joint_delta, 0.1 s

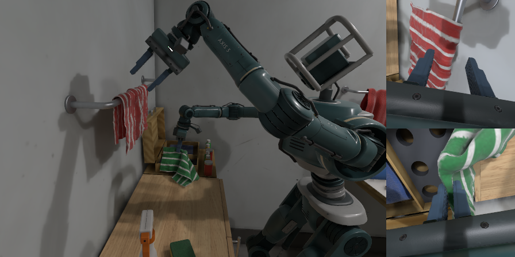R joints 72 50 -69 84 72 -87 34, 559 -317 122, 18 -1 -98, 5 100 0, 10. L joints 113 23 -64 62 66 -94 -58, 634 179 530, 70 -3 -71, 71 -3 70, 50. Torso joints 392. Base. Camera 513 781 585, -2 -95 -30, -100 1 3

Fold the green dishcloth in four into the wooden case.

R497510503495502503486496 B500500500
